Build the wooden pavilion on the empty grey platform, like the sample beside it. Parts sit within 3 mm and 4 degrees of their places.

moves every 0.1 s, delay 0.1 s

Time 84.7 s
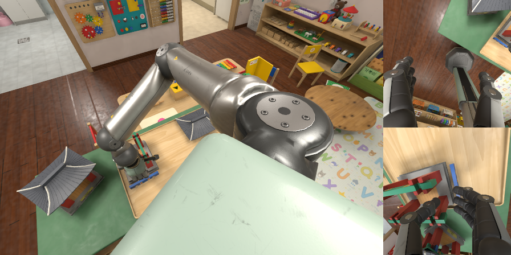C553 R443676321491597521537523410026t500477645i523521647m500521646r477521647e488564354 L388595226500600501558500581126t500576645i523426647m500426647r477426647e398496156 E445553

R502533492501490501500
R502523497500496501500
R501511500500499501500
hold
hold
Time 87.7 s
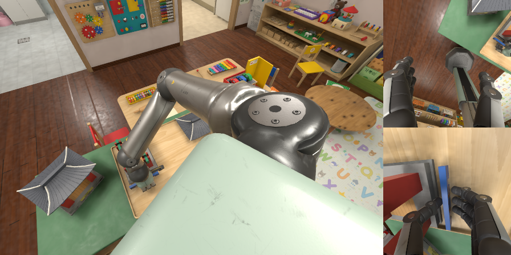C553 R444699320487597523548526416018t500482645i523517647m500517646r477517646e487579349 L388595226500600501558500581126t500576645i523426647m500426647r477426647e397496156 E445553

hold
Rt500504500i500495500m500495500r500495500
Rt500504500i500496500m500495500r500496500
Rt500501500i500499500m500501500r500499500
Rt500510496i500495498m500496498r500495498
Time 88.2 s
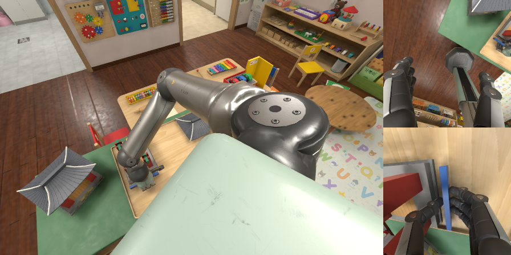C553 R444699320487597522548526416010t500485645i523512647m500513647r477512647e487579349 L388595226500600501558500581126t500576645i523426647m500426647r477426647e398496156 E445553

Rt500519490i500490495m500492496r500490495
R501498500t500523487i500487494m500488495r500488494
R502494499t500521489m500489496r500488495
R502490499t500521488i500486494m500488495r500487494
R504487497497500499500t500522489r500486494
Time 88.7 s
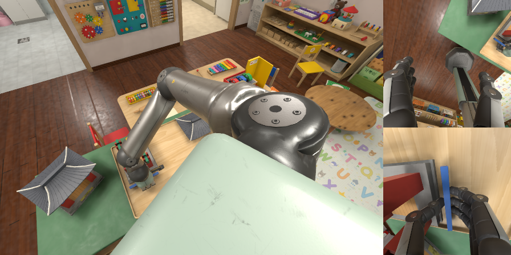C553 R444698319487597522548526416006t500488643i523512646m500512646r477512646e488579349 L388595226500600501558500581126t500576645i523426647m500426647r477426647e398496156 E445553

R506486494493500496500
R509491490489500493500
R511497488486500492500
R510505491488500493500
R507509494492500495500
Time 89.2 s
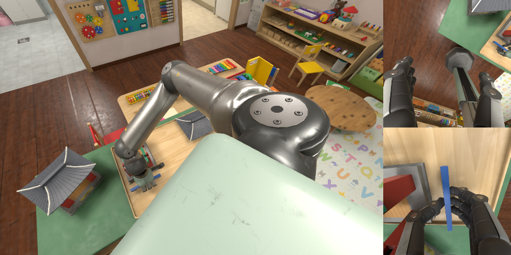C553 R448694315497600505549506413006t500488643i523512646m500512646r477512646e491575352 L388595226500600501558500581126t500576645i523426647m500426647r477426647e398496156 E445553

R504510496496500498500
R502509498
R501507499
R501503500
R501501500
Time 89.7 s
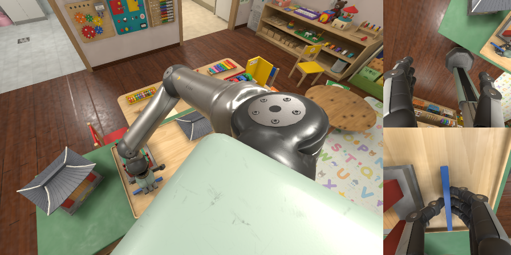C553 R449699313500600500550500413006t500488643i523512646m500512646r477512646e492578352 L388595226500600501558500581126t500576645i523426647m500426647r477426647e398496156 E445553

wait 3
Rt500511495i500492497m500494498r500492497
R501498499t500499500i500499500m500499500r500499500
Ri500501500m500501500r500501500
R501498500
R501498500t500500499i500501500m500501500r500501500
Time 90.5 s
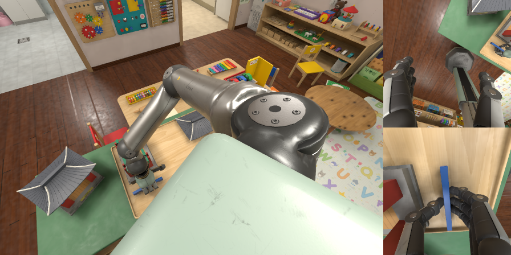C553 R449699313500600500550500413009t500486644i523513647m500513646r477513647e492579351 L388595226500600501558500581126t500576645i523426647m500426647r477426647e398496156 E445553

R501498500i500501500m500501500r500501500
R501497500t500496500i500505500m500505500r500505500
R501496500t500493501i500506500m500506500r500506500
R501493500m500505500r500505500
R501490500t500496501m500502500
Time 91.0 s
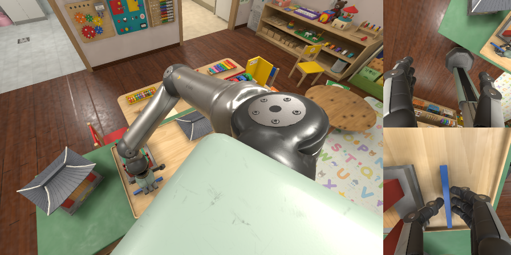C553 R449698313500600500550500413016t500483644i523517647m500517646r477517647e492578352 L388595226500600501558500581126t500576645i523426647m500426647r477426647e398496156 E445553

R501488500
R501488500
R501492500
hold
hold
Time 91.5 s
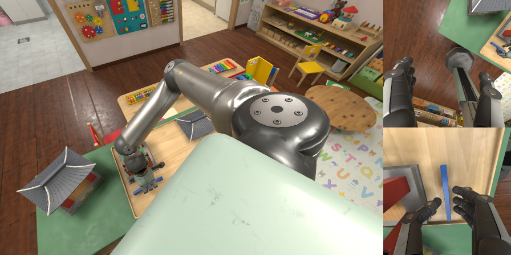C553 R449693313499600500550500413022t500480645i523520647m500519646r477520647e493575353 L388595226500600501558500581126t500576645i523426647m500426647r477426647e397496156 E445553

hold
Rt500497501i500504501m500503501r500504501
Rt500484505i500521505m500516504r500519503
Rt500468506i500554499m500535505r500547502
Rt500455501i500565490m500547500r500566490
Rt500458497i500556484m500541496r500559484
hold
